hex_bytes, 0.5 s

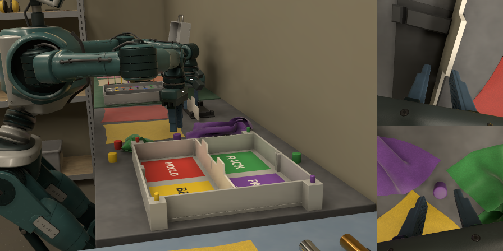R -50 351 1344, 0 100 0, -31 0 -95, 43. L -6 369 1715, -1 100 0, -98 -1 -20, 30. Base. Camera 401, -1 25 97, 100 4 0

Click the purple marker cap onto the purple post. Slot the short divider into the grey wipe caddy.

80B8038F07FF80080D9D0800800800800800800B98800800800
